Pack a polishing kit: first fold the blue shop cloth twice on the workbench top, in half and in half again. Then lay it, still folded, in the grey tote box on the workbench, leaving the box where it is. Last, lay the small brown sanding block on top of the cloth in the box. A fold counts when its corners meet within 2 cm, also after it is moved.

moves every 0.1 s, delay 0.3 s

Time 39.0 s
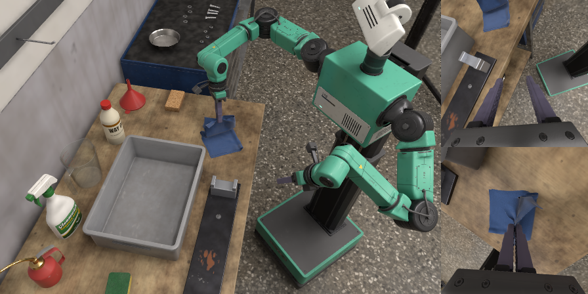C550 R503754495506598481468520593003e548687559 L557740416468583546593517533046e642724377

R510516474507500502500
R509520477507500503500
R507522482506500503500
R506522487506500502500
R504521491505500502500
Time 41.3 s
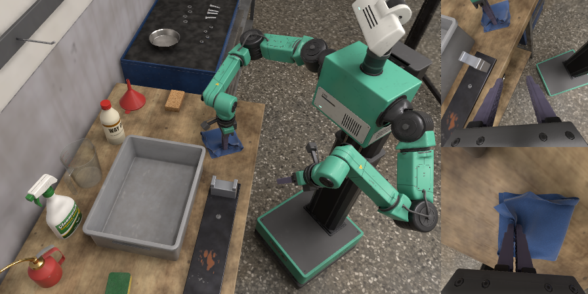C550 R509776479500600500467500595003e536700544 L557740416468583546593517533046e642724377

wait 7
R501499500500500500511
R502499497
R503499495500500501522
R503499494
R503499494500500500511
R503499494
R503499493
R505499490e495500492
R506499486
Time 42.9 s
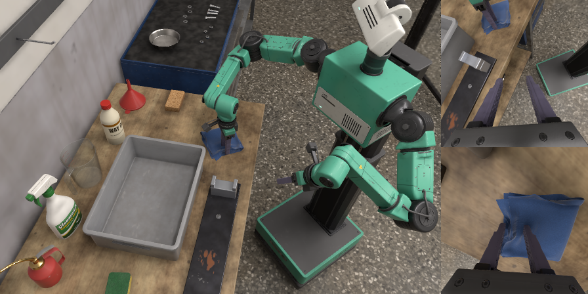C550 R510776476500600500467500595036e535701542 L557740416468583546593517533046e642724377

R506499484
R507499484
R506495486
R505490489500500500505
R501484500
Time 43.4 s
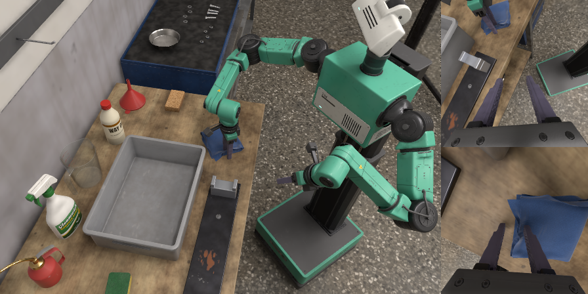C550 R512776470500600500467500595036e533702538 L557740416468583546593517533046e642724377

R498480511500500500510
R496484517
R496492516
R497497510
hold
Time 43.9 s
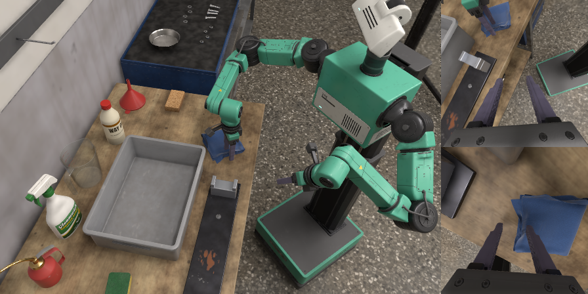C550 R513770468500600500468500595046e532701537 L557740416468583547593517533046e642724377

hold
hold
R495502496501500501500
R489504491502500501500
R484506487504500501500
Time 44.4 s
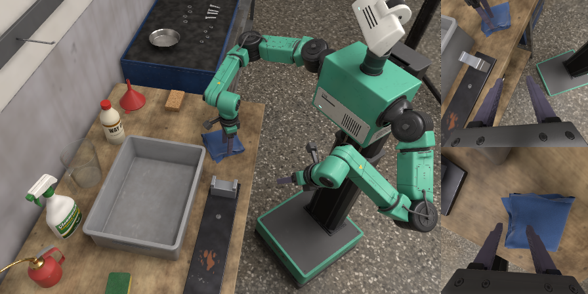C550 R511768472500600500467500595046e533700540 L557740416468583546593517533046e642724377

R483507486504500502503
R485509488504500502500
R488510491
R494510496501499501500
R499510500
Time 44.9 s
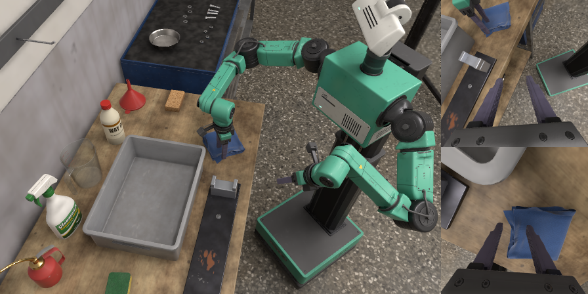C550 R505771467499600505468495594046e530702532 L557740416468583546593517533046e642724377

R501509500500500501500
R501507500
R501504500
R501502501500500500493
R500502502
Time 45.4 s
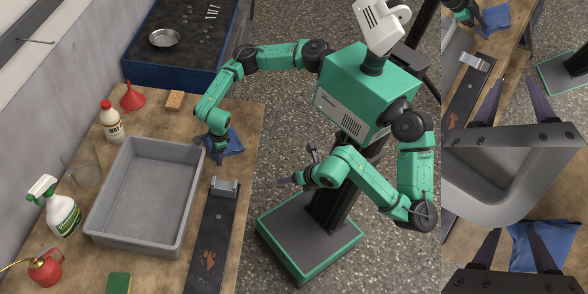C550 R501776465497600508467492594049e529705527 L557740416468583546593518533046e642724377

R500502504501500501486
R499501505502500501500
R499501506502500501490
R499501507502500501490
R500501506502500500503
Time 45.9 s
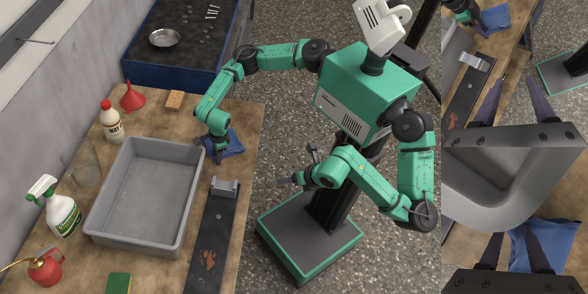C550 R501777465497600508467492594036e529705527 L558740416468583546593518533046e642724377

R500501504502500500500
hold
hold
hold
hold
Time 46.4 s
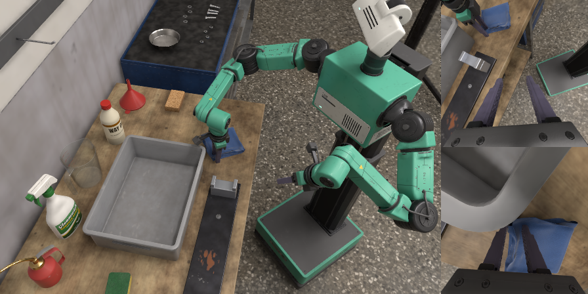C550 R501777467496599510467489594029e529705527 L557740416468583546593518533046e642724377

R501501502499500500500
R501501502497500499493
R501501502495500498500
R500500503494500498500
R500500504495500498490
R500500504496500499500
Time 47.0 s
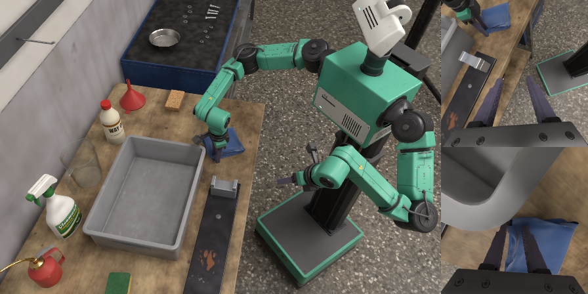C550 R501777467497600508467492594029e529705528 L557740416468583547593517533046e642724377

R500500503497500499500
R500500503497500499500
R500501503498500499490
hold
R501501501499500499505
